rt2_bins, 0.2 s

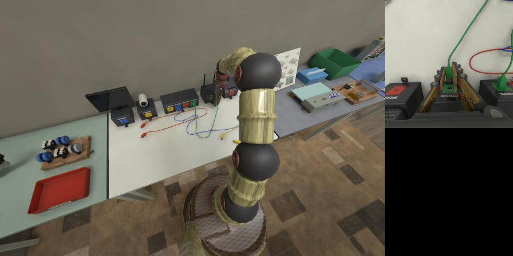R 660 -145 57, -1 0 -100, -12 99 0, 18. Base. Camera 47 174 746, 53 -12 -84, -22 -98 0

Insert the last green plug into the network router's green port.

0 129 128 128 128 128 128 239 128 128 128
